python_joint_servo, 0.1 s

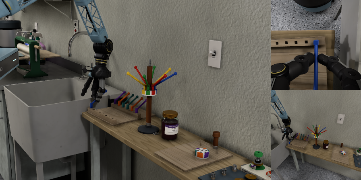R joints -44 57 4 93 -11 47 -60, 512 446 80, -13 -26 -96, -44 88 -18, 3, tips 0 -14 175, 30 122 159, 0 12 177, -30 120 161. Torso joints 605. Camera 579 -1423 612, 7 96 -25, 100 -7 1
arm.servo_j([-0.764, 0.989, 0.071, 1.623, -0.195, 0.823, -1.051])
arm.gripper.move(0.003)
arm.move_thumb(0.000, -0.014, 0.175)
arm.move_index(0.030, 0.122, 0.159)
arm.move_middle(0.000, 0.012, 0.177)
arm.move_ring(-0.030, 0.120, 0.161)
torso.move(0.605)

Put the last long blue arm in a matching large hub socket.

arm.servo_j([-0.758, 0.957, 0.074, 1.633, -0.187, 0.846, -1.045])
arm.gripper.move(0.000)
arm.move_thumb(0.000, 0.005, 0.166)
arm.move_index(0.030, 0.115, 0.165)
arm.move_middle(0.000, -0.016, 0.162)
arm.move_ring(-0.030, 0.112, 0.167)
